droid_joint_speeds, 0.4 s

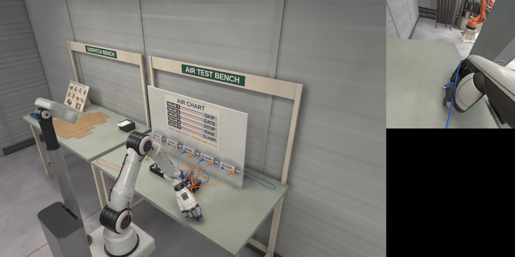R joints -9 30 121 -71 65 161, 533 -106 852, 32 -19 -93, -51 -86 0, 11, tips 25 44 154, 25 91 156, 9 61 105, -14 57 94, -30 56 85. Torso joints 547. Base. Camera -395 -867 2063, 68 57 -46, 64 -77 -2

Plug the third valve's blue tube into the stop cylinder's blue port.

[0.01, 0.03, -0.01, 0.01, -0.04, 0.02, 0.97, 0.001, 0.007, -0.001, 0.001, -0.007, -0.001, 0.000, -0.001, -0.019, 0.000, 0.000, -0.016, 0.003, 0.004, -0.014, 0.000, 0.000, 0.000, 0.000]
